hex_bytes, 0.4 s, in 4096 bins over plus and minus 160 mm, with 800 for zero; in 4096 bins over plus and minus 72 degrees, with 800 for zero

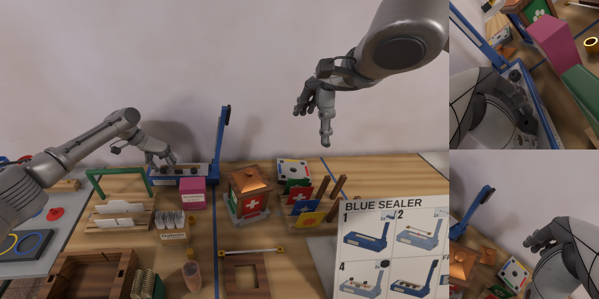R 192 258 389, 0 100 0, -10 0 100, 104, tips 9 -10 133, 25 112 135, 7 113 135, -11 113 131. L -244 585 568, 0 100 0, -100 0 -7, 29, tips 15 -29 134, 26 -74 136, 7 -74 135, -11 -43 71. Base. Head -6 40. Camera 668, 0 65 76, 100 0 0

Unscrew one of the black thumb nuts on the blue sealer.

7F97F87FE80080080000080080080080080080080080080080080080080B8007FF7FA7F356DF0B8097AB7EF7FA8377F68008327EF800800800800800800800800
